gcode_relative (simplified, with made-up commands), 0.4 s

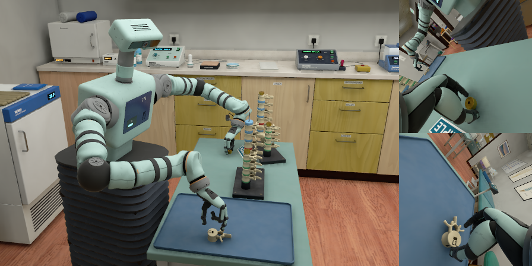R 546 -274 52, -2 -21 -98, 100 -9 0, 32, tips 12 9 104, 13 69 106, 5 37 62. L 386 348 16, 0 0 -100, 16 99 0, 21, tips 13 -16 105, 13 -62 105, 5 -37 62. Base. Camera 890 -1167 724, -37 86 -36, 92 39 -1

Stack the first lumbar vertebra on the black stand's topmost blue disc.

T1 G91 G1 X-1.9 Y3.0 Z0.0 A3.8 B0.5 C37.5 S31.6
T2 G91 G1 X0.0 Y0.0 Z0.0 A0.0 B0.0 C0.0 S21.1
